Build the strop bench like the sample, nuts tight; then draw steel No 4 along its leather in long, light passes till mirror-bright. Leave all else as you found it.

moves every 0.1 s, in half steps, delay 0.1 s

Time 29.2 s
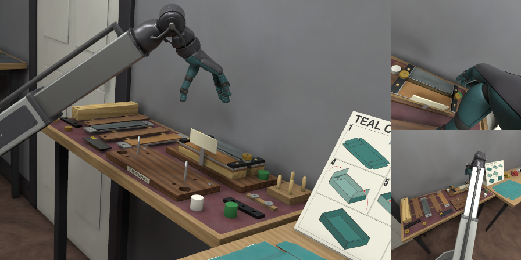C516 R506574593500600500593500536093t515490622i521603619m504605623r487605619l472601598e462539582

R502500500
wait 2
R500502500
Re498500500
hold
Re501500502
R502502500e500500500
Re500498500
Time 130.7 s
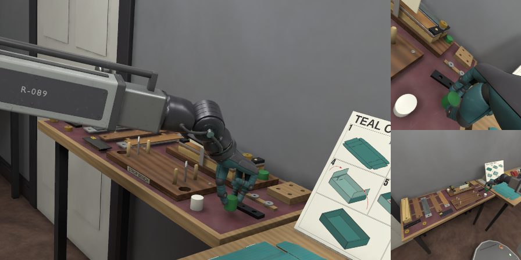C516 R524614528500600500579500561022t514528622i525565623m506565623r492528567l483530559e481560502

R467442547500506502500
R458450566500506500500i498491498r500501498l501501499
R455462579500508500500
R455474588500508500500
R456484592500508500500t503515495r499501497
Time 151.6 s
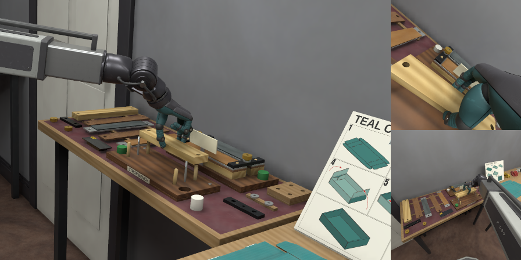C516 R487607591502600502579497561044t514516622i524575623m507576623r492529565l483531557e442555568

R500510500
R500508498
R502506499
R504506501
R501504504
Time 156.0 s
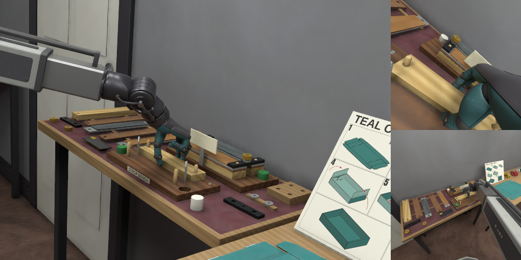C516 R487619591501600501580498560053t516512622i524580623m507580623r493529565l484531557e442565569

Rt499501500l499500506
Rt499502500r499501505l499502508
Rr499502505l500502507
R500490500t500501500
R500470500
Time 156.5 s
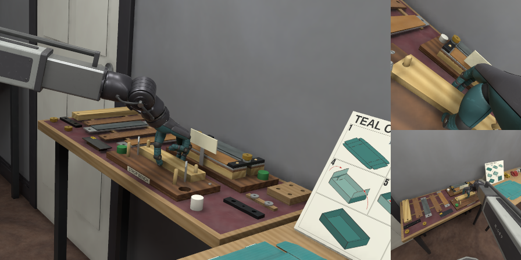C516 R487619591501600501580498560054t515513622i524582623m507582623r492531576l482532568e442564569

R495454511498496500500t500497500i500503500m500503500l500500502
R485452533498488500500
R473462557500480502500m500503500
R462478577501472502500
R456490590502466500500
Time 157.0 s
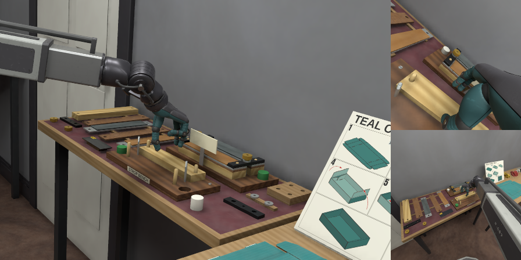C516 R483609600501600500573499568059t515510622i524584623m507585623r491531578l482532570e439556576

R453496595500464500500
R453500595500466500500
R453500595502466500500
R453500595502464500500
R453500593502464500500
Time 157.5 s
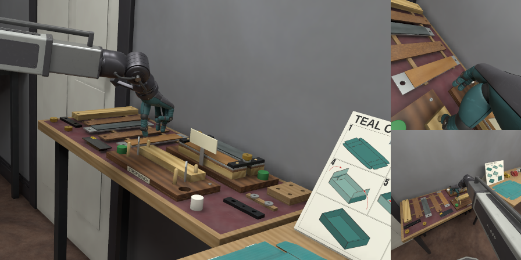C516 R470608625501600501548499588060t515510622i524584623m507585623r491531578l482532570e435555594

R453500595502466500500
R455500596502466500500
R453500593502466500500
R453500593501466502500
R453500593501464502500
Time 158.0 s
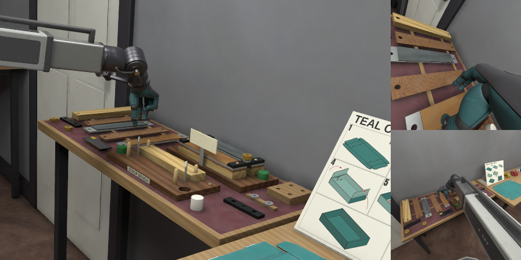C516 R455608653501600501514499599060t515510622i524584623m507585623r491531578l482532570e432555614

R455500596502464500500
R455500596502466500500
R453500593502466500500
R453500593502466500500
R453500593501466502500
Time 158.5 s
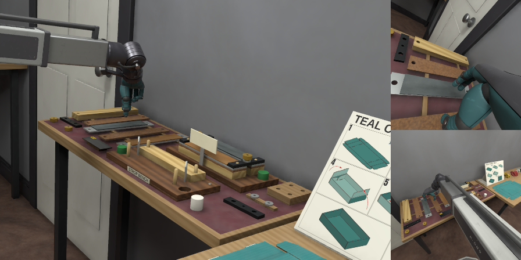C516 R443608677501600502485498599060t515510622i524584623m507585623r491531578l482532570e431555637

R453498593501466502500
R455498594502466500500
R456498592502466500500
R457500588501466502500
R461500581501470502500
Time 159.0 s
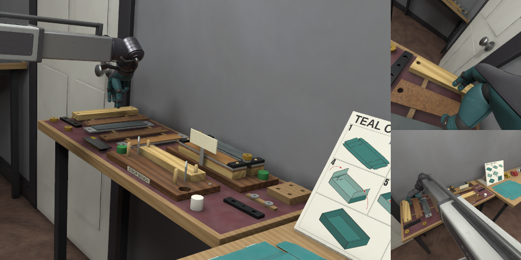C516 R431607702499600502454498589060t515510622i524584623m507585623r491531578l482532570e429556664

R466502568502476500500
R475506549502482500500
R484514531502488500500
R494516515
R499508504500498500500
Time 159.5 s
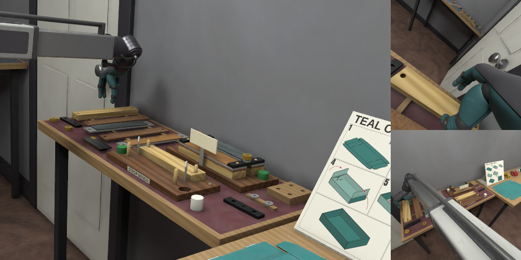C516 R423610717499600502439497579060t515510622i524584623m507585623r491531578l482532570e427558677

hold
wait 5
R502498499
hold
hold
R500514498
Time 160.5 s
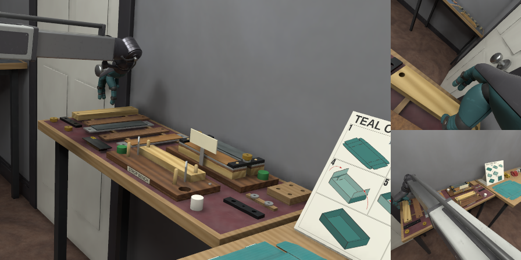C516 R423610717499600502438497579060t515510622i524584623m507585623r491531578l482532570e428558678

R499530496
R501540496
R501542496
R500536498
R500524498
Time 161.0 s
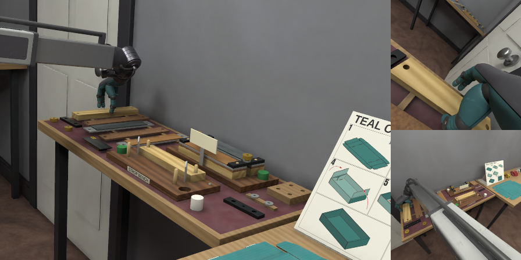C516 R423620716499600502439497579060t515510622i524584623m507585623r491531578l482532570e427567677

hold
R502502499
Rt500503500i500498500m500498500
Rt500506500i500494500m500494500
Rt500509500i500491500m500491500
Rt500509500i500495500m500495500
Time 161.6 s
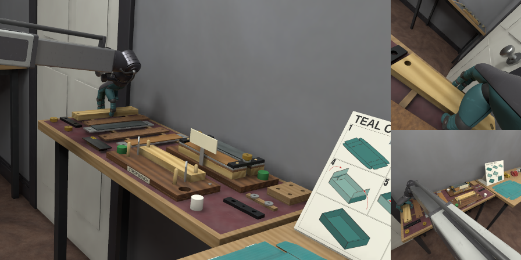C516 R423621716499600502439497579050t515515622i524580623m507580623r491531578l482532570e427568677

Ri500501500m500494500
Rt501502499i499497500m500496499
Rt501513496i499490499m499490497r500499496l501500497
Rt502524493i498484498m499485495l502499496
Rt502527492i499485498m499485496r500499496
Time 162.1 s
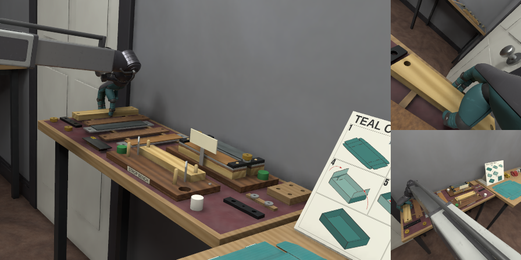C516 R423621716499600502438498579046t515516622i524577623m506577623r491531576l482532568e427568677

Rt502530491i499483498m500484496r500499496l502499496
Rr500499496l501499496
Rr500499496l501499496
Rr500499496l501500496
R500498498r500499496
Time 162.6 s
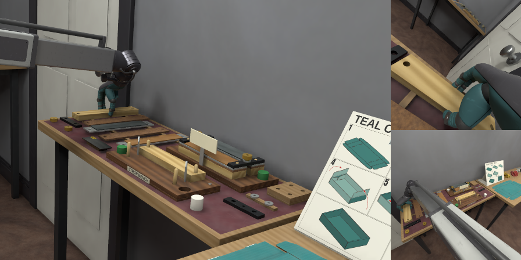C516 R423621716499600502439497579044t515517622i524576623m507576623r492529571l484530561e428568677

R501486496t503528491i498484497r500499496l501500498
R504472493501502502500t503527492i498485497r500499496l500500498
R510462476501508502500t503526493m499485496r500500496
R517458457500514500500t503528492i498485498r500500496l500501499
R525464434500522500500t503530491m499485496l500501499
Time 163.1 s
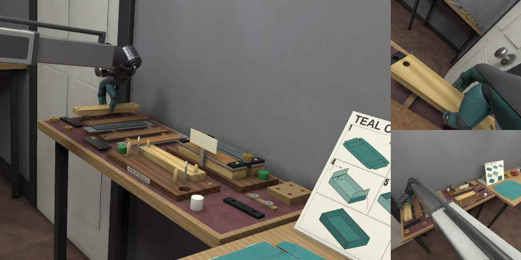C516 R425614712498600503443497582044t515516622i524576623m506576623r492528566l483530557e428562671

R532474415500528500500r500500497
R535478404500530500500
R538480400500532500500t503529492
R538482400498532500500t502527493
R538484400498532500500
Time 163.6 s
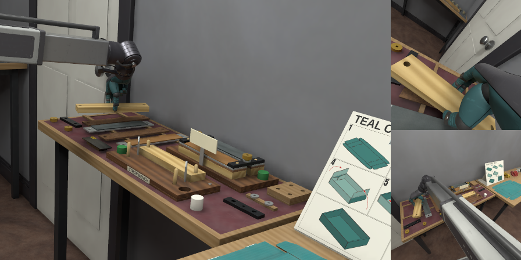C516 R434609687499600503468497595044t515517622i524576623m506576623r492528564l483531556e428557644

R538484400500534500500t502526493i499486498m500486496
R538482400500534500500t502525493i499487498m500487496
R538482400498532500500
R538482400498532500500t502526493
R538484400498532500500t502528492i499486498m499486496
